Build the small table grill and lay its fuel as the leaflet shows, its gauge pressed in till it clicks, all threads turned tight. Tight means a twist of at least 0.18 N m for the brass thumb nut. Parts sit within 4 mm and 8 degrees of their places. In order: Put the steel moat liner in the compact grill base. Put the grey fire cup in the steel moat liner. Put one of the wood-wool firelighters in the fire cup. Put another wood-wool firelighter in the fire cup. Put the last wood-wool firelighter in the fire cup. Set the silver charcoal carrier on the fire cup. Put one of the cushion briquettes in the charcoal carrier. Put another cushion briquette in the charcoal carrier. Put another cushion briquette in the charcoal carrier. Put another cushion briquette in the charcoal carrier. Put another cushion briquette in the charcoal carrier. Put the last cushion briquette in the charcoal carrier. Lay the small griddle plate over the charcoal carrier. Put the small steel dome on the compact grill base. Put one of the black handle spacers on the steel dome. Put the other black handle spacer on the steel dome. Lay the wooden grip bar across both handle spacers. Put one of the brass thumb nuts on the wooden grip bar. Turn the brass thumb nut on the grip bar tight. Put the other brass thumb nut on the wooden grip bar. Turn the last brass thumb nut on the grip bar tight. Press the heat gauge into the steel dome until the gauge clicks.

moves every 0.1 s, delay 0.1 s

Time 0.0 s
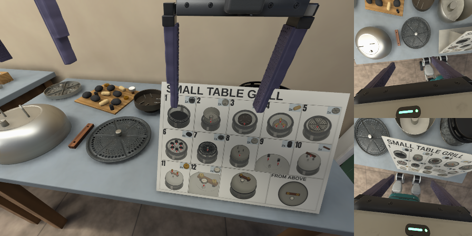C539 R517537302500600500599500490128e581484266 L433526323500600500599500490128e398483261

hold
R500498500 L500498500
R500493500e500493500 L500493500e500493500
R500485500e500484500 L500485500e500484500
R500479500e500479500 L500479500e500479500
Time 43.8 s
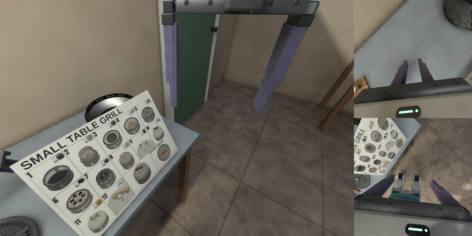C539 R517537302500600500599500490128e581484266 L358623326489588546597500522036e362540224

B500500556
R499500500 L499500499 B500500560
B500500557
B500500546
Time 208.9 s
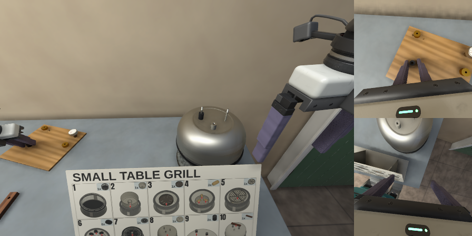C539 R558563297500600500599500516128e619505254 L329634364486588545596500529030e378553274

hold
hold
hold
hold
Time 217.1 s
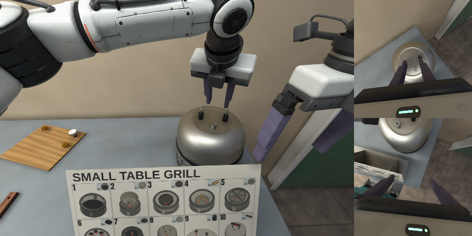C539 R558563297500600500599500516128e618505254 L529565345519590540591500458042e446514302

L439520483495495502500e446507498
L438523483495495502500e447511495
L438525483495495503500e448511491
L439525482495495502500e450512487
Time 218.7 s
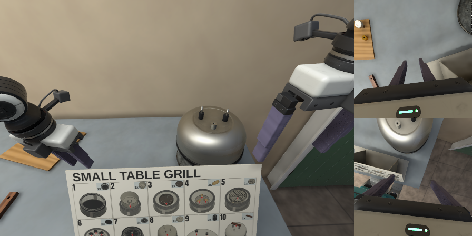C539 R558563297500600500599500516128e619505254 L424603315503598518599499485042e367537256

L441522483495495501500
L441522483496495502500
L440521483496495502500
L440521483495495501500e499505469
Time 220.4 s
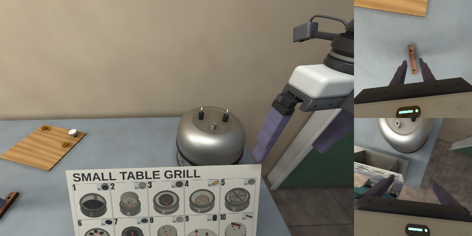C539 R558563297500600500599500516128e619505254 L357628296500600500600500503042e363542223

L498519496
L499529499
L500523501
L500510500
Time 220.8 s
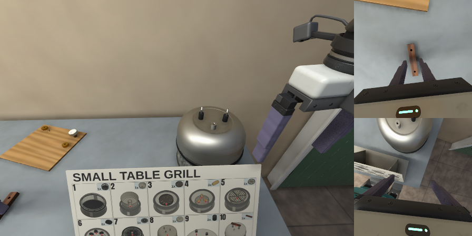C539 R558563297500600500599500516128e619505254 L356635294500600500600500503042e362542224

L500502500
hold
hold
L500500500500500500468
hold
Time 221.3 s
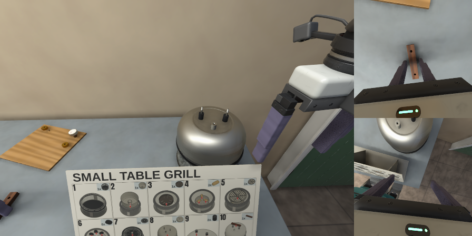C539 R558563297500600500599500516128e619505254 L356638294500600500600500503042e362542225

hold
hold
hold
hold
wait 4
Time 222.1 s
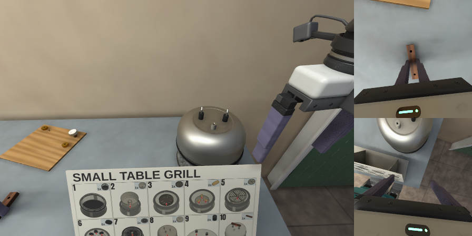C539 R558563297500600500599500516128e619505254 L356638294500600500600500503023e362542225

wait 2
L501490501
L504480503500501500500
L514472511500505500500
L525469520500510500500
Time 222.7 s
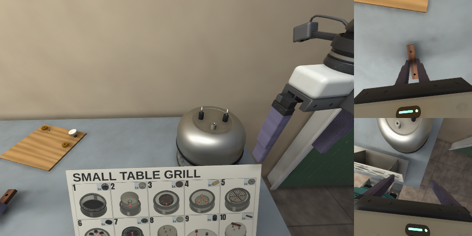C539 R558563297500600500599500516128e619505254 L358632295500600500600500502023e363542224

L535468528499514500500
L540468532499516500500
L541467533500516500500
L541467533500516499500
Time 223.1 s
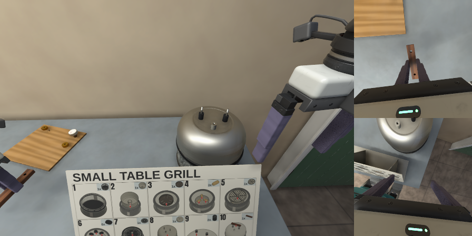C539 R558564297500600500599500516128e618505254 L373618308499600500598501481023e362541232

L542467533500516499500
L542467534500517500500
L541467534500517500500e513488543
L541467533500516500500e516485543
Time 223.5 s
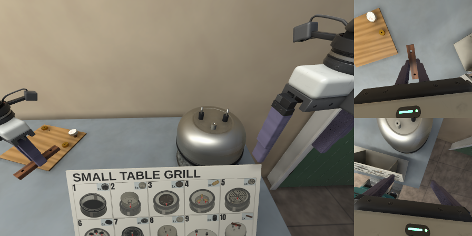C539 R558564297500600500599500516128e618505254 L391604322500600500590500457023e365539249

L541467533500516500500e520483543
L541468533500516500500
L541467533501516500500
L542467533501516499500
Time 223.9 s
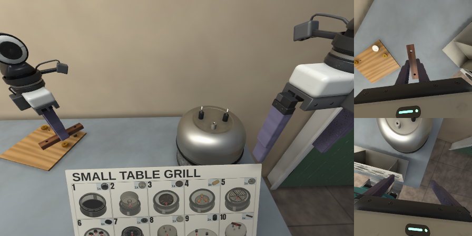C539 R558563297500600500599500516128e618504254 L409589337499600499577500436023e374531269

L542467534500516499500
L541468533500516500500
L539469531501516501500
L535471528501514500500
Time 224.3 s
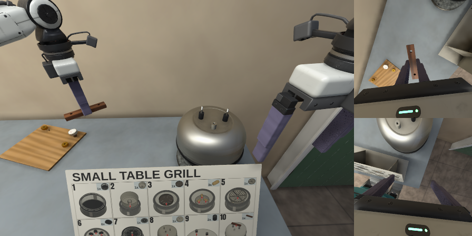C539 R558563297500600500599500516128e618504253 L427575351500600499559499420023e389524286

L527479522501510500500
L517487515501507500500
L508494507
L502498502
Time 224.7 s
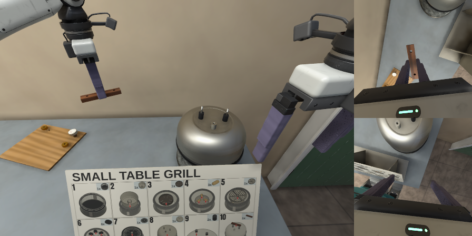C539 R558563297500600500599500516128e618504254 L438566359500600500547500412023e404519295

hold
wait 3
L499500499
hold
hold
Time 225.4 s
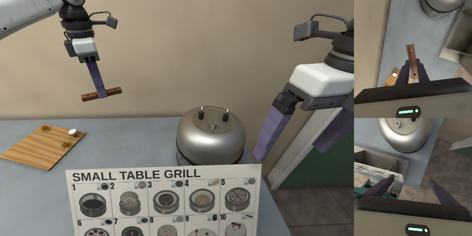C539 R558563297500600500599500516128e618505254 L438566359500600500547500412023e405519295

hold
B499500497
B498500490
L500500500 B496500478
R501500499 L501500500 B495500466
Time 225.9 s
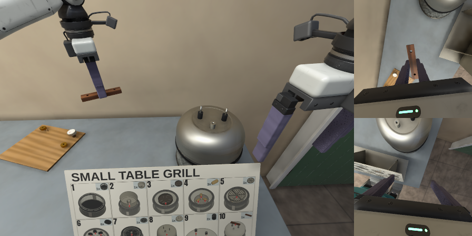C539 R558563297500600500599500516128e619504253 L438566359500600500547500412023e405519295

B493500456
B491501447
L501500500500501500500 B490501438
L501499500 B489501431
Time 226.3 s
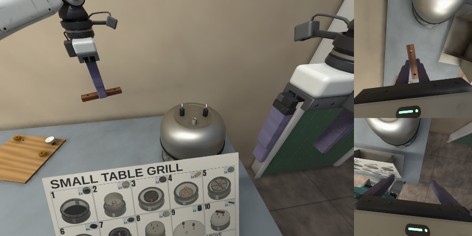C539 R558563297500600500599500516128e619505253 L438566359500600500547500412023e405519295

R501500500 B488500427
B487501424
L500500500 B487501422
B487501422
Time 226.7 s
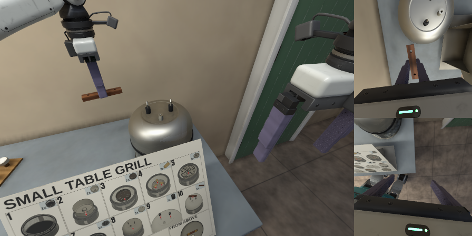C539 R558563297500600500599500516128e619505253 L438566359500600499546500411023e405519295

R500500500 B488501425
B489501429
B489501435
B490500442
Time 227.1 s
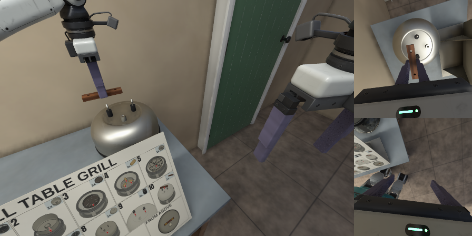C539 R558563297500600500599500516128e619505253 L438566360500600500547500411023e405519295

B492500450
B494500460
R499500501 L499500500 B495500471
B497500482
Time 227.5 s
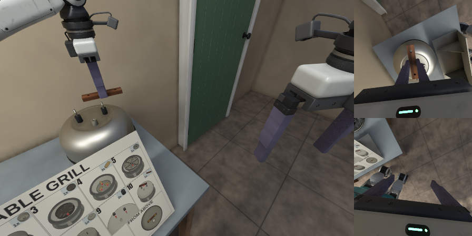C539 R558563297500600500599500516128e619505253 L438566360500600500546500411023e405519295

R499500500 L498500499 B499500495
B500500512
B500500530
R498500501 L498500500500499499500 B500500542
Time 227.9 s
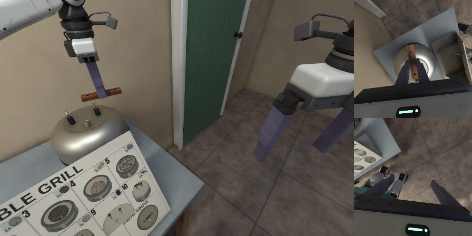C539 R558563297500600500599500516128e618505253 L437566359500600500546500411023e404519295

Le499496499 B500500543
B500500531
B500500513
R502500499 L502499500500500501500
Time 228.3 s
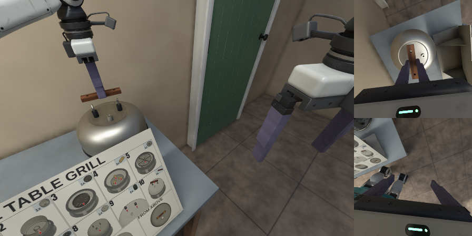C539 R558563297500600500599500516128e619505254 L437567359501600500547499412023e405519294

hold
hold
hold
L502507501
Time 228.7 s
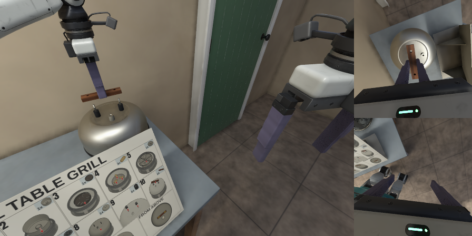C539 R558563297500600500599500516128e618505254 L437566359500600500547500412023e405518295

L504513501500501500500
L503510500
L501503500
hold
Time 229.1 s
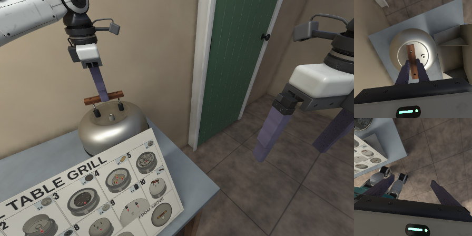C539 R558563297500600500599500516128e618505253 L438570360500600500547500412023e404520295

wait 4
L501500500
hold
hold
hold
L500501500
L500503500
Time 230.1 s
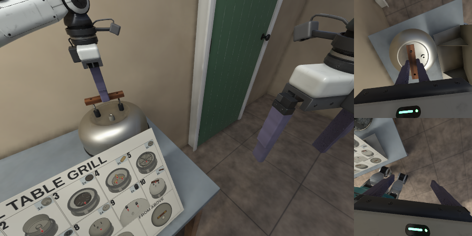C539 R558563297500600500599500516128e618505254 L439570360500600500547500412023e405520295

L500504500
L500505500
L500506500
L499506500
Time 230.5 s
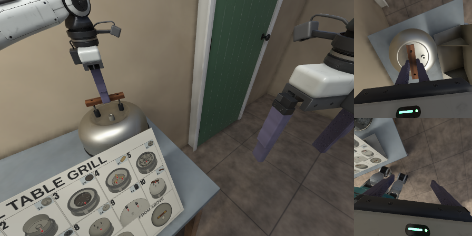C539 R558563297500600500599500516128e618505254 L439572360500600500547500411023e404521295

L499506500
L500506500
L500504500
hold
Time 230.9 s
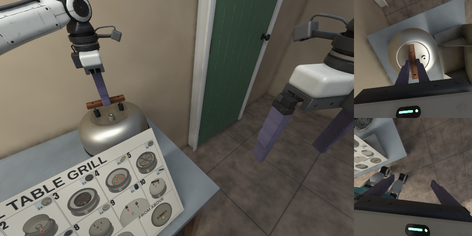C539 R558563297500600500599500516128e619505254 L439574360500600500547500411023e404522295

hold
L500506500
L500511500
L500510500
